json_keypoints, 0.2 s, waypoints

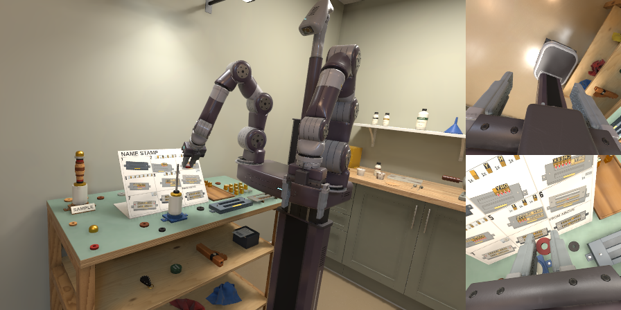R 250 -395 1087, -11 -58 -81, -97 22 -3, 24. L 274 232 1102, -1 0 -100, 20 -98 0, 94. Base. Camera 916 606 1363, -68 -72 -18, -74 67 10
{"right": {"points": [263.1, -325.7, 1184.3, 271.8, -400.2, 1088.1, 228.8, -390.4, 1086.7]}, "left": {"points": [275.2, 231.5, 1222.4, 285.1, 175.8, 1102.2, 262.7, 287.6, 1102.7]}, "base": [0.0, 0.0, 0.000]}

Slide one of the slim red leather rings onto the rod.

{"right": {"points": [309.3, -307.0, 1214.7, 324.0, -380.0, 1120.1, 304.1, -381.1, 1119.9]}, "left": {"points": [276.7, 231.5, 1222.0, 285.6, 175.7, 1101.8, 263.7, 287.6, 1102.3]}, "base": [0.0, -0.2, 0.001]}
